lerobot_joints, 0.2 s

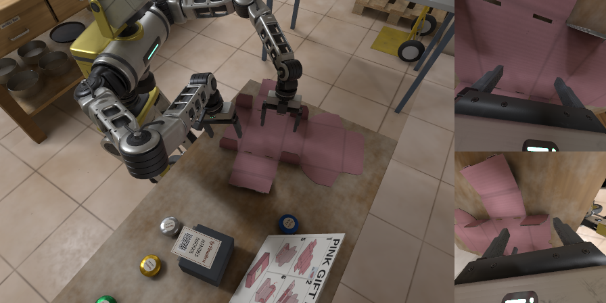R joints 107 38 -105 129 -99 78 1, 369 -108 102, 27 1 -96, -96 -2 -27, 90. L joints 100 13 -118 69 -59 59 -43, 530 21 44, 0 -26 -97, 100 2 -1, 106. Torso joints 383. Base. Camera 552 -661 846, -17 54 -82, 96 27 -2
{"right_j1.pos": 106.5, "right_j2.pos": 38.3, "right_j3.pos": -105.4, "right_j4.pos": 129.4, "right_j5.pos": -98.8, "right_j6.pos": 77.7, "right_j7.pos": 0.5, "right_grip.pos": 82, "left_j1.pos": 100.2, "left_j2.pos": 13.0, "left_j3.pos": -118.5, "left_j4.pos": 69.2, "left_j5.pos": -59.3, "left_j6.pos": 58.8, "left_j7.pos": -43.3, "left_grip.pos": 96, "t1.pos": 382.6, "forward.pos": 0.0, "left.pos": 0.0, "turn_left.pos": 0.0}

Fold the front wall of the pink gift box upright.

{"right_j1.pos": 105.6, "right_j2.pos": 37.9, "right_j3.pos": -106.0, "right_j4.pos": 129.1, "right_j5.pos": -99.9, "right_j6.pos": 77.3, "right_j7.pos": 1.0, "right_grip.pos": 82, "left_j1.pos": 99.1, "left_j2.pos": 12.5, "left_j3.pos": -118.5, "left_j4.pos": 68.2, "left_j5.pos": -59.6, "left_j6.pos": 58.5, "left_j7.pos": -44.3, "left_grip.pos": 96, "t1.pos": 382.4, "forward.pos": 0.0, "left.pos": 0.0, "turn_left.pos": 0.0}
